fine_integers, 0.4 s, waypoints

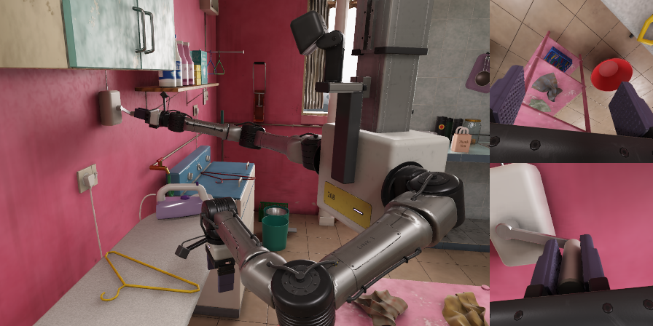R 582 -802 510, 87 -45 20, -46 -89 1, 22. L 447 -14 176, 0 0 -100, 0 -100 0, 94. Base. Camera 656 728 683, -34 -91 -26, -94 34 1
58188,-80223,51035,17287,-4191,21164,2180,44705,-1385,17574,-31401,-3,10,9400,0,0,0

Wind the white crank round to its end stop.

59259,-78178,60011,17210,-4215,21265,1590,44852,-1564,17604,-31416,-5,-1,9400,7,15,0
